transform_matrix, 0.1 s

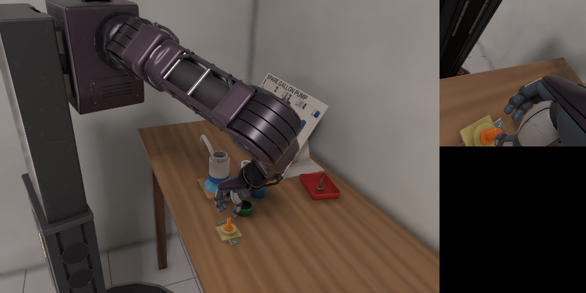R 250 -242 77, 1 0 -100, -22 98 0, 25, tips 13 21 105, 20 59 105, 5 58 105, -8 34 55, -18 33 50. Base. Camera -197 -795 637, 53 71 -47, 81 -58 3
matrix: -0.976 -0.218 0.007 0.250 -0.218 0.976 0.000 -0.242 -0.007 -0.001 -1.000 0.077; gripper: 0.025; thumb: 0.013 0.021 0.105; index: 0.020 0.059 0.105; middle: 0.005 0.058 0.105; ring: -0.008 0.034 0.055; little: -0.018 0.033 0.050
base: 0.000 0.000 0.000

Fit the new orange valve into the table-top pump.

matrix: -0.976 -0.218 0.007 0.251 -0.218 0.976 0.000 -0.242 -0.007 -0.001 -1.000 0.067; gripper: 0.019; thumb: 0.013 0.024 0.104; index: 0.019 0.059 0.105; middle: 0.005 0.058 0.106; ring: -0.008 0.034 0.056; little: -0.017 0.033 0.050
